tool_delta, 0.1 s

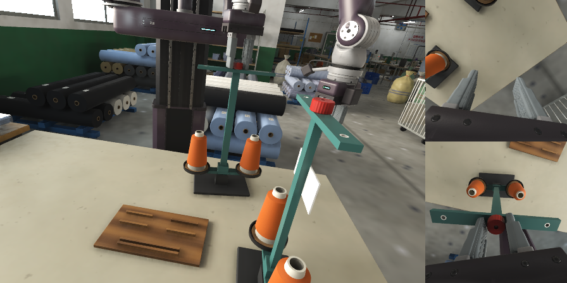R 74 67 657, 0 100 1, -96 0 -29, 34. L 302 190 546, -1 100 0, 86 1 51, 60. Base. Camera 460, 4 42 91, 99 -10 0

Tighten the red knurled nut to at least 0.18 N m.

R500501501500500530466 L500500500500500500500 B500500500
